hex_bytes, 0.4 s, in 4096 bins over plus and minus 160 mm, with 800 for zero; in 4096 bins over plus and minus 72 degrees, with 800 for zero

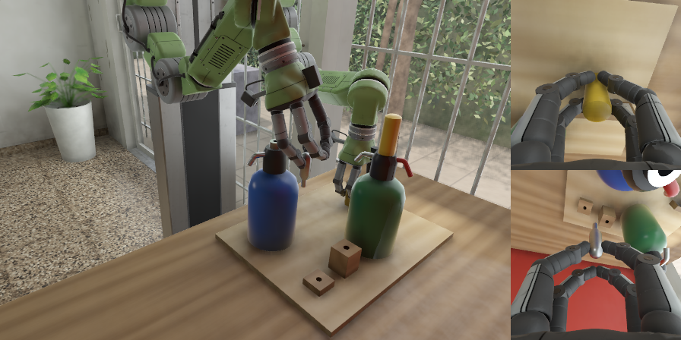R 100 235 533, 38 90 -22, 50 0 87, 11, tips 18 -13 146, 18 14 146, -18 5 143, -18 -5 143. L 247 435 762, 0 100 0, 73 0 68, 2, tips 19 9 146, 18 -9 145, -18 -9 145, -18 10 146. Base. Camera 478, 1 44 90, 100 -2 0

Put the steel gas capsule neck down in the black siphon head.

92198A41C800800800FFF800800800800800800800800800800800800800800800800800800FFF8008008008008167FC8008157FE800800800800800800
